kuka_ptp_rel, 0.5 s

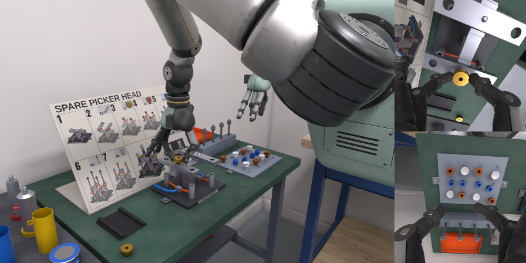R joints 132 51 -132 120 -71 18 55, 464 -294 176, 1 0 -100, -14 99 0, 42, tips 0 -32 145, 23 102 130, 0 29 146, -23 102 130. L joints 124 11 -133 108 -47 21 -161, 495 68 120, 1 0 -100, -96 -28 -1, 22, tips 0 22 144, 23 -81 144, 0 -18 146, -23 -87 142. Torso joints 761. Base. Camera -47 613 463, 62 -71 -33, -75 -66 2

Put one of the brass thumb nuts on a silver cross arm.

R: PTP_REL {A1 -0.07, A2 -0.10, A3 0.01, A4 -0.11, A5 0.03, A6 0.03, A7 -0.01}
R: GRIP(42.6)
L: PTP_REL {A1 -2.82, A2 1.95, A3 4.17, A4 -0.81, A5 -5.34, A6 -1.31, A7 26.62}
L: GRIP(24.8)
L: SET_thumb({thumb_x 0.0, thumb_y 7.0, thumb_z 1.5})
L: SET_middle({middle_x 0.0, middle_y -12.3, middle_z 3.8})
